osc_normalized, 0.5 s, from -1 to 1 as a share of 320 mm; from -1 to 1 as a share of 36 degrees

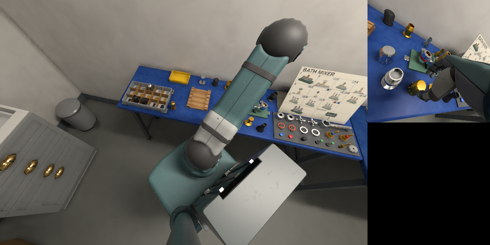R 152 -418 89, 0 0 -100, 18 -98 0, 51, tips 15 14 124, 21 80 125, 4 80 125. Base. Head -38 62. Camera -9 133 856, 37 -29 -88, -62 -79 0

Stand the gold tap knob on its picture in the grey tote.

[-0.008, -0.004, -0.049, 0.000, -0.001, -0.014, -0.07, 0.000, 0.000, 0.000, 0.000, 0.000, 0.000, 0.000, 0.000, 0.000, 0.000, 0.000, 0.000, 0.000, 0.000]
